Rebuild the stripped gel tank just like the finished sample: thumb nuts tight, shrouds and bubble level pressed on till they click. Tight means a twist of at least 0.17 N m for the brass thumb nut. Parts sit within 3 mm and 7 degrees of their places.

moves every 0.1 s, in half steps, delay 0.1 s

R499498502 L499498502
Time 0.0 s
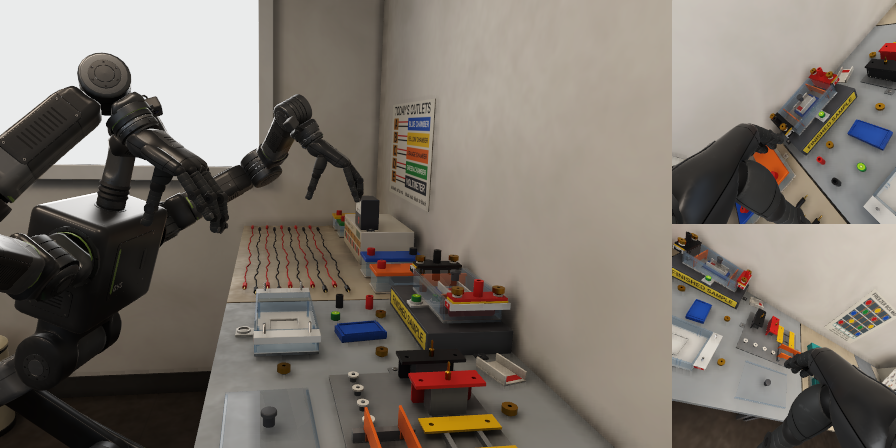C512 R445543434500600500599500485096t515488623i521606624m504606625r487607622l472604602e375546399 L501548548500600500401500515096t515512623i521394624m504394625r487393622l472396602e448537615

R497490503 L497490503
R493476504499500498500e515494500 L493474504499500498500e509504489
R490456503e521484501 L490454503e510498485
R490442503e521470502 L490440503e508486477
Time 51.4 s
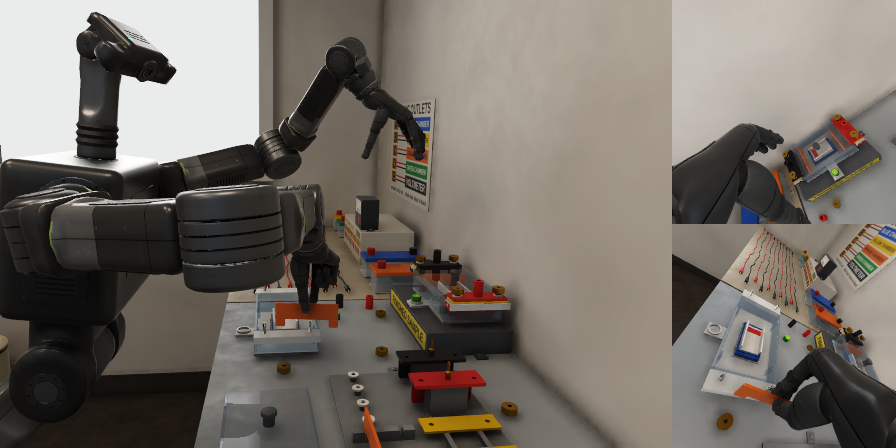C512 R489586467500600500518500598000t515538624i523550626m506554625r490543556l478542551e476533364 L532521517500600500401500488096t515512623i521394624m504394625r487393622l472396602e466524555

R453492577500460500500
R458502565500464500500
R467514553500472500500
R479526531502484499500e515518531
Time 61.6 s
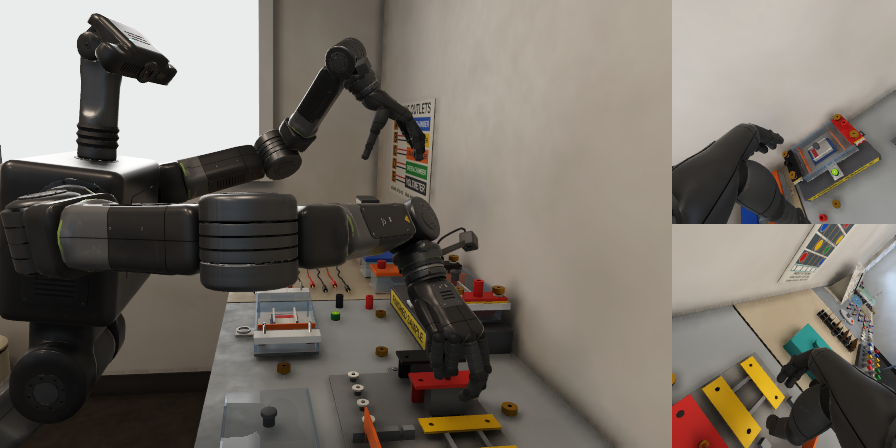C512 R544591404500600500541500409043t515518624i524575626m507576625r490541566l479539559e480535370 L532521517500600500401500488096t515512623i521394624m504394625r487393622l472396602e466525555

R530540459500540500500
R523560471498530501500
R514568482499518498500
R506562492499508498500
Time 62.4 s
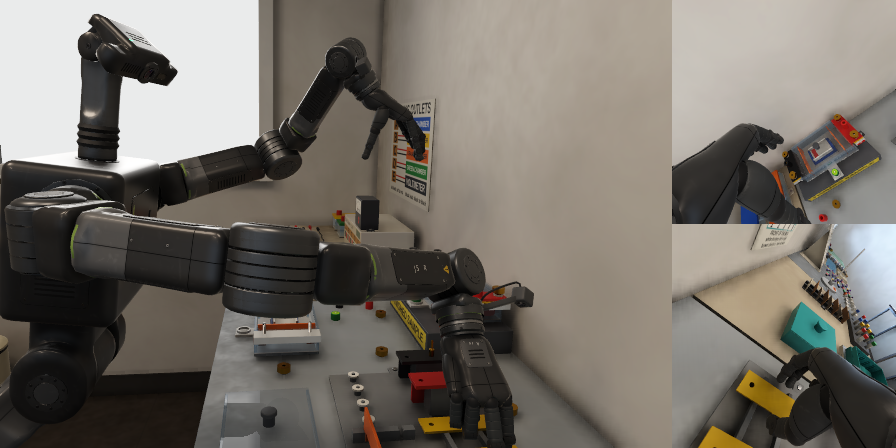C512 R551608395500600500513500401043t515518624i524575626m507576625r490541566l479539559e484544377 L532521517500600500401500488096t515512623i521394624m504394625r487393622l472396602e466525555

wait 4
R497496503
hold
hold
hold
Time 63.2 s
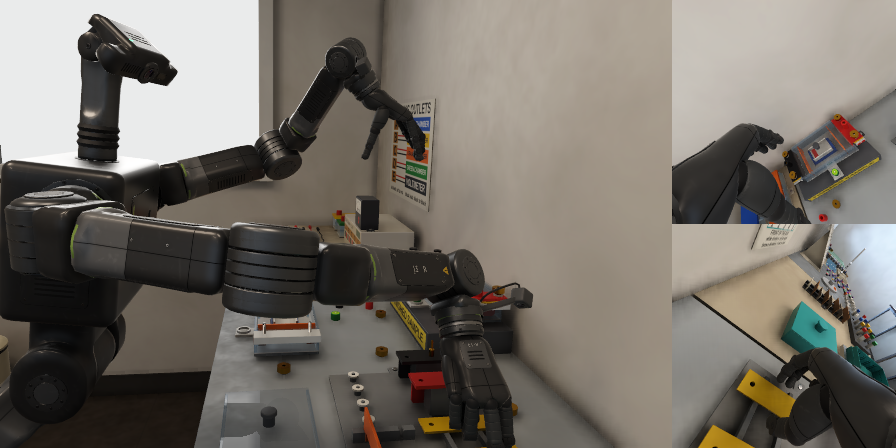C512 R551608396500600500513500401043t515518624i524575626m507576625r490541566l479539559e484544377 L532521517500600500401500488096t515512623i521394624m504394625r487393622l472396602e466525555

R498508499500502500500t500504500i500496500m500498500
R497518497t500506500i500494500m500495500
R497520497i500494500
R499510498498500501500t500505500i500495500m500495500
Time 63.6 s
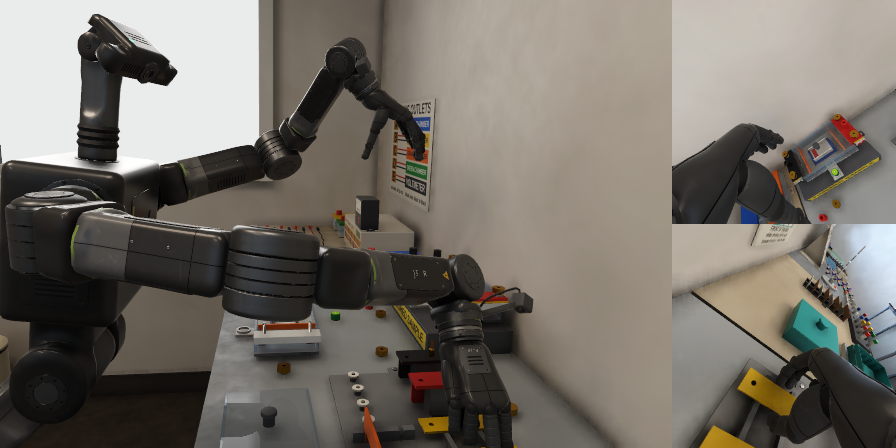C512 R551611395500600500512500401035t515522625i524571626m506573625r490541566l479539559e484545377 L532521517500600500401500488096t515512623i521394624m504394625r487393622l472396602e466525555

Rt500504500m500495500
Rt501507499i499495499m500498500r500500499
Rt502515496i499492497m500495498r500500497l500501498
Rt502522494i499489497m499492497l501500497
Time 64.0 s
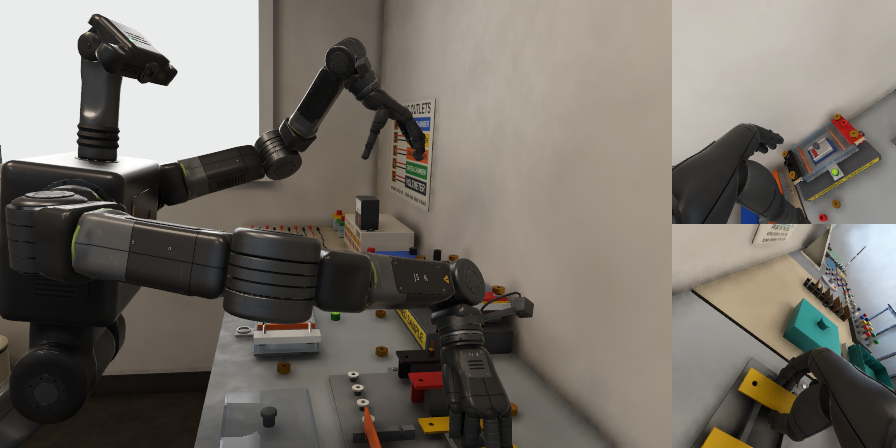C512 R551611395500600499512499401030t515524625i524569626m507570625r490541565l479539559e484546377 L532521517500600500401500488096t515512623i521394624m504394625r487393622l472396602e466525555

Ri499489497r500500497
Rt502521494i498487497m499490497r500500497l501501497
Ri498487497l501500497
R496486501r500500497
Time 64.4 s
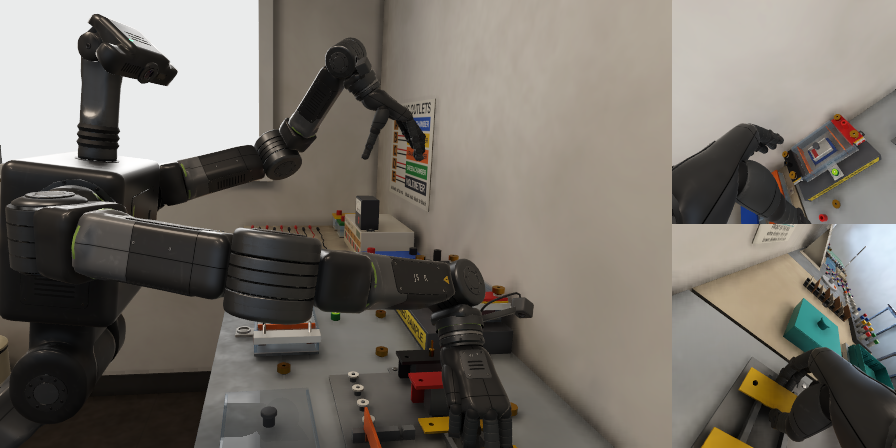C512 R551612395500600499512499401029t514525624i524568625m506569625r490541562l479539556e484546377 L532521517500600500401500488096t515512623i521394624m504394625r487393622l472396602e466525555

R496468501m500491497r500501497l500500498
R493442506500494500500
R487418514500484500500t502520494i499488497r500501497l500501498
R477418523500474500500e487452476
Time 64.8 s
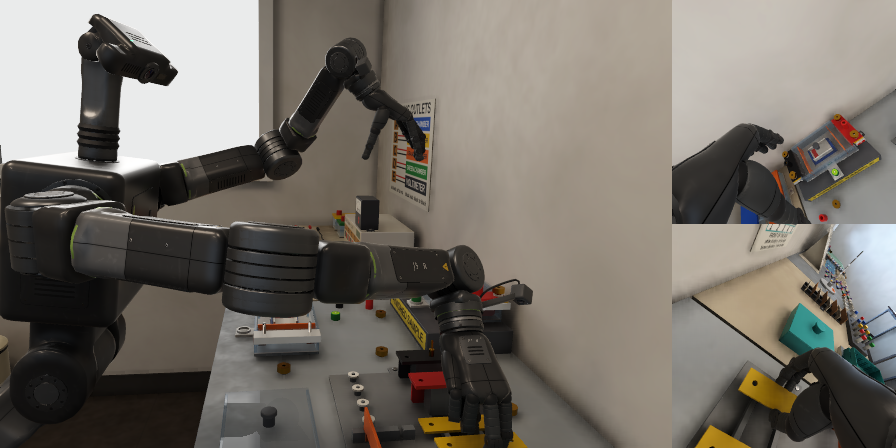C512 R551605396500600499515500401028t514525624i523568626m506569625r490541559l479540553e484544376 L532521517500600500401500488096t515512623i521394624m504394625r487393622l472396602e466525555

R469438531500464500500e484462471
R464466537500458500500t502519495i499489497m500492497r500501499l500501499e484476471
R462484537500456500500
R464492537500456500500
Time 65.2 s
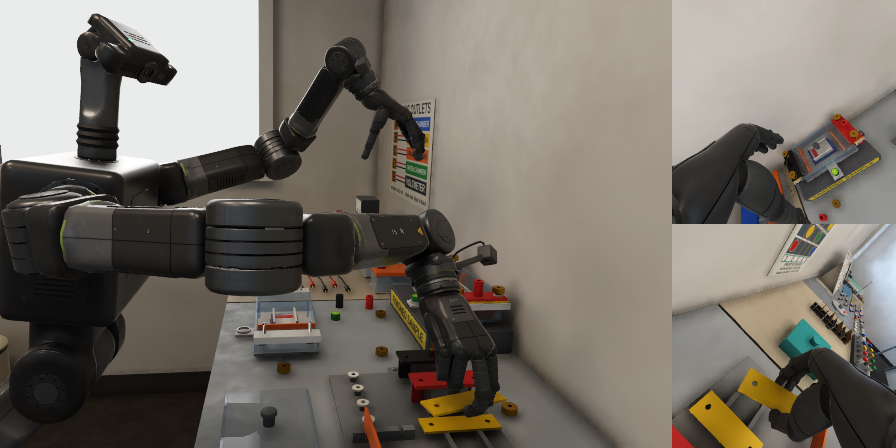C512 R545594402500600499538499408029t514525624i524568626m506569625r490542557l479541552e480536370 L532521517500600500401500488096t515512623i521394624m504394625r487393622l472396602e466525555

R462494537501456502500i498489497r499501499l500501499
R462494537501456502500
R463494539500456500500
R465494539502456499500
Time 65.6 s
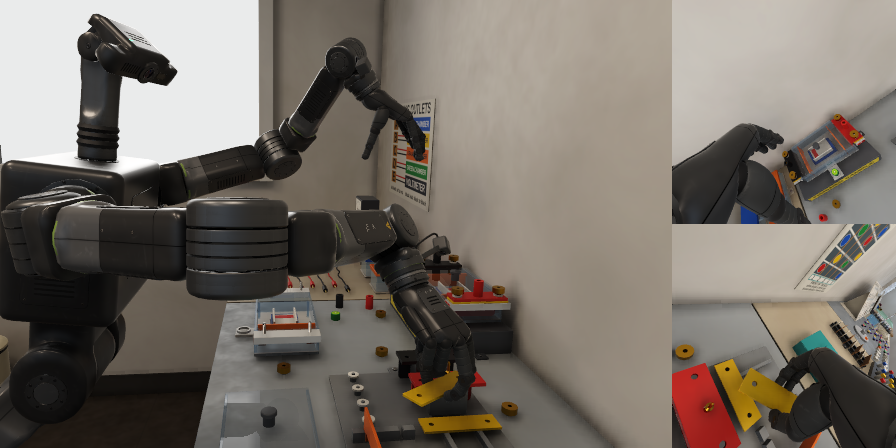C512 R538594409500600499563500423029t514525624i524568626m507569625r490543556l478542551e477535365 L532521517500600500401500488096t515512623i521394624m504394625r487393622l472396602e466525555

R464494537502456499500e484492478
R462494537500456500500
R462494537500456500500
R462494537500456500500
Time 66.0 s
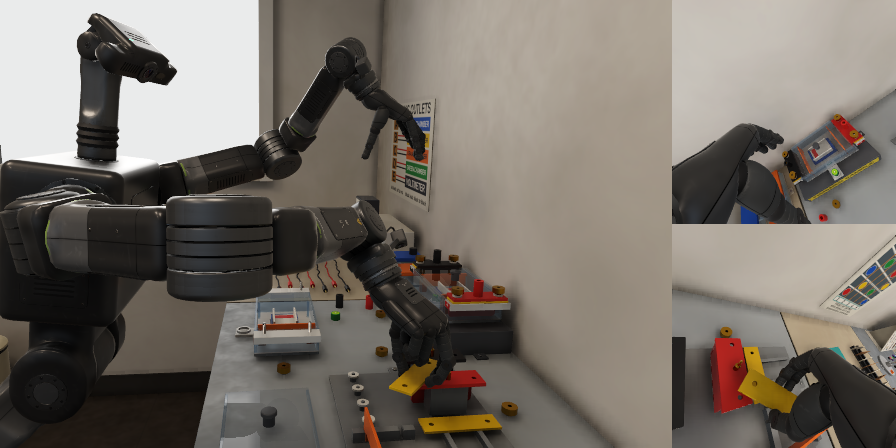C512 R533593415500600500581499442029t514525624i524568626m507569625r490543556l478542551e474534361 L532521517500600500401500488096t515512623i521394624m504394625r487393622l472396602e466525555

R464494537501456502500
R464494537500456500500
R465494539500456500500
R462494537500456500500e488494485
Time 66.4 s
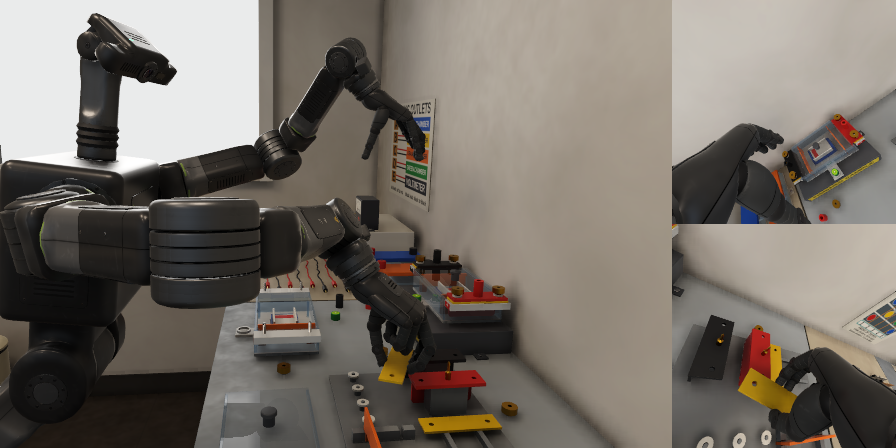C512 R525592423500600499596500471029t514525624i524568626m507569625r490543556l478542551e472534358 L532521517500600500401500488096t515512623i521394624m504394625r487393622l472396602e466525555

R462494537501456502500
R462494537500456500500
R464494537502456499500
R464496537502456499500
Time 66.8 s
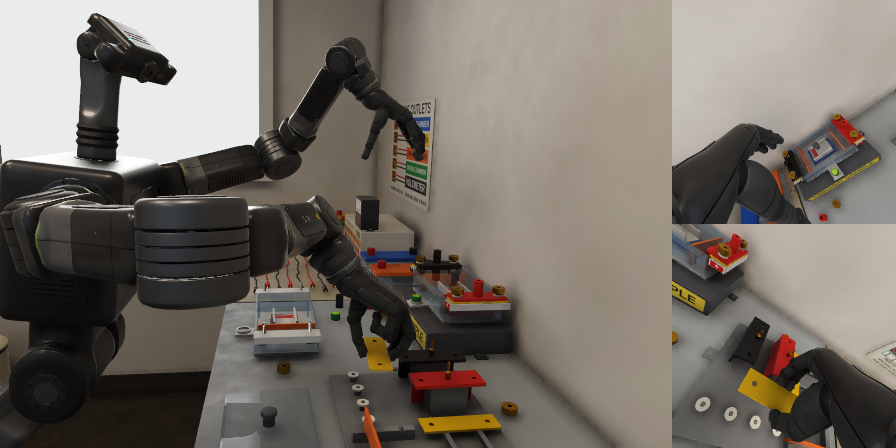C512 R518592430500600499600500501029t514525624i524568626m507569625r490543556l478542551e470534355 L532521517500600500401500488096t515512623i521394624m504394625r487393622l472396602e466525555

R464494537500456500500
R463494539500456500500
R463494539500456500500
R462494537501456502500e498494499
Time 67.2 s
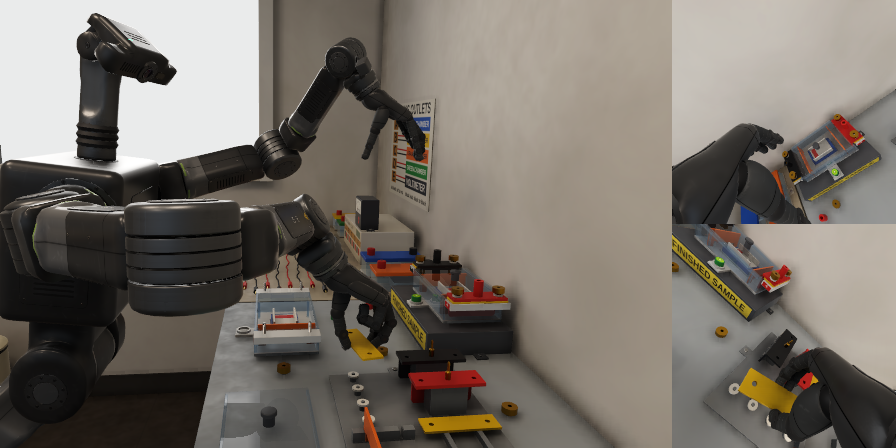C512 R512591438500600500595500530029t514525624i524568626m507569625r490543556l478542551e468534354 L532521517500600500401500488096t515512623i521394624m504394625r487393622l472396602e466525555

R464494537501456502500e500494500
R464494537500456500500e500492500
R462496537500456500500
R462494537502456499500
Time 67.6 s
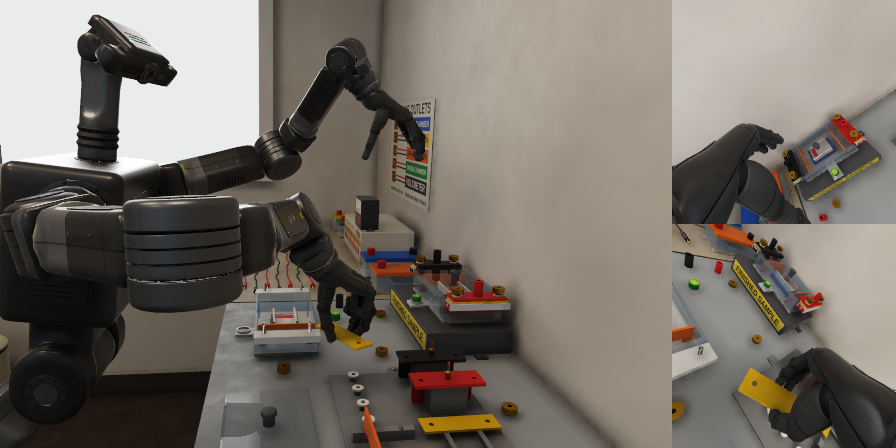C512 R506591444500600499585500553029t514525624i524568626m507569625r490543556l478542551e468534354 L532521517500600500401500488096t515512623i521394624m504394625r487393622l472396602e466525555

R462496537501456502500
R465494539500456500500
R465494539500456500500
R462494537502456499500
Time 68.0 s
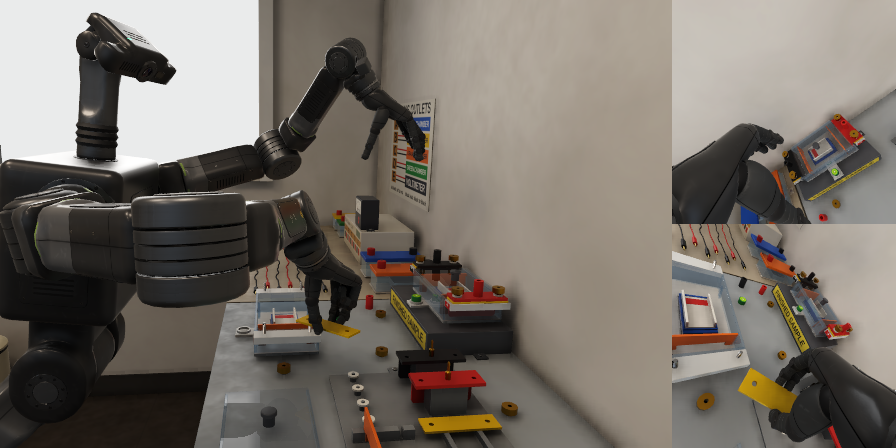C512 R499590452500600499563500578029t514525624i524568626m507569625r490543556l478542551e469533355 L532521517500600500401500488096t515512623i521394624m504394625r487393622l472396602e466525555

R462494537500456500500
R462494537500456500500t503519495e516492522
R465494539500456500500
R464494537501456502500
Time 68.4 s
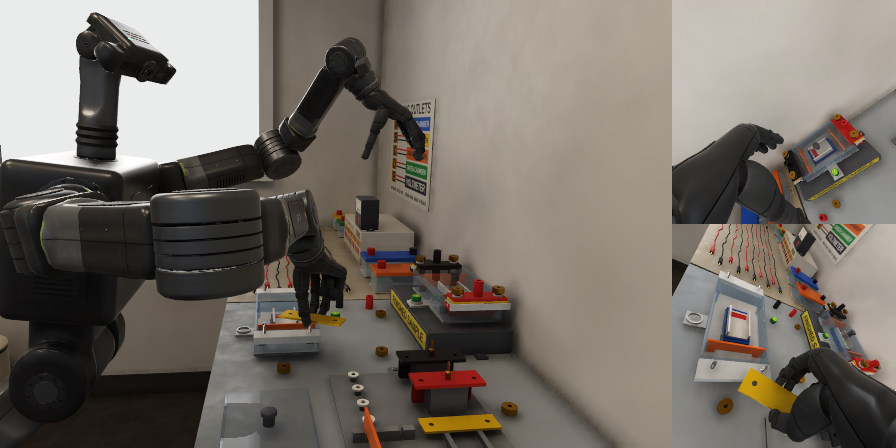C512 R492589459500600499537500593029t515525624i524568626m507569625r490543556l478542551e472533359 L532521517500600500401500488096t515512623i521394624m504394625r487393622l472396602e466524555

R464496537501456502500
R464498537500456500500
R464500537500458500500
R466504534500460500500
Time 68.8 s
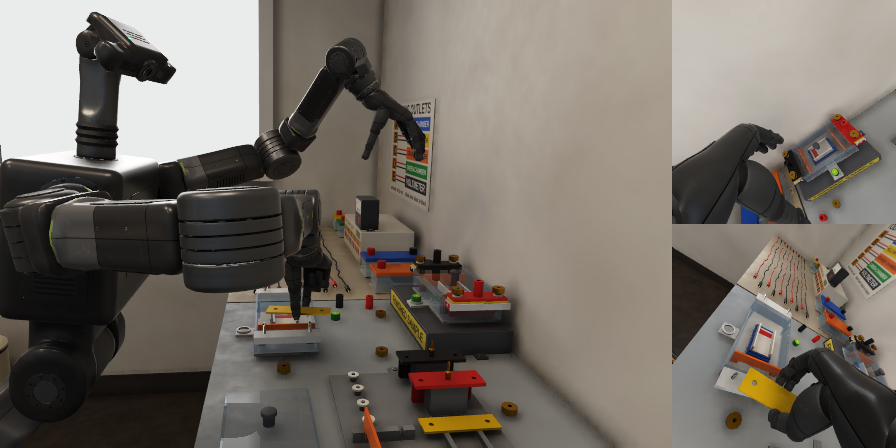C512 R486589466500600499509501600029t515525624i524568626m507569625r490543556l478542551e476533364 L532521517500600500401500488096t515512623i521394624m504394625r487393622l472396602e466524555

R471512529500466500500
R479522520502476499500
R486530510502486499500e509516512
R493528504
